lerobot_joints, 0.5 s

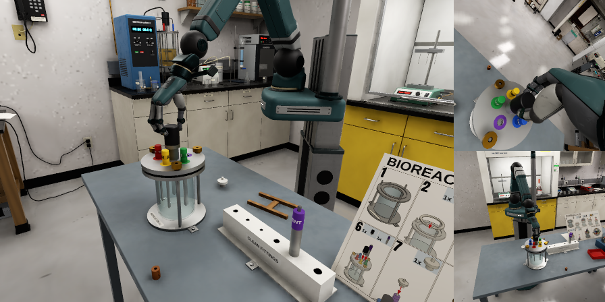R joints -47 25 113 9 1, 415 406 276, -6 -5 -100, 69 72 -8, 34, tips 14 21 124, 24 70 125, 6 71 125. Torso joints 738. Base. Camera 206 1105 478, 7 -93 -35, -100 -8 1
{"j1.pos": -47.1, "j2.pos": 25.2, "j3.pos": 113.1, "j4.pos": 9.1, "j5.pos": 1.5, "grip.pos": 35, "thumb_x.pos": 14.2, "thumb_y.pos": 21.2, "thumb_z.pos": 124.2, "index_x.pos": 23.6, "index_y.pos": 69.8, "index_z.pos": 125.5, "middle_x.pos": 6.1, "middle_y.pos": 70.6, "middle_z.pos": 125.2, "t1.pos": 737.7, "forward.pos": 0.0, "left.pos": 0.0, "turn_left.pos": 0.0}

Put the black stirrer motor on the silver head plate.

{"j1.pos": -47.1, "j2.pos": 25.4, "j3.pos": 113.3, "j4.pos": 8.9, "j5.pos": 1.4, "grip.pos": 59, "thumb_x.pos": 14.3, "thumb_y.pos": 10.1, "thumb_z.pos": 123.5, "index_x.pos": 23.7, "index_y.pos": 82.3, "index_z.pos": 125.8, "middle_x.pos": 6.1, "middle_y.pos": 82.8, "middle_z.pos": 125.3, "t1.pos": 737.4, "forward.pos": 0.0, "left.pos": 0.0, "turn_left.pos": 0.0}
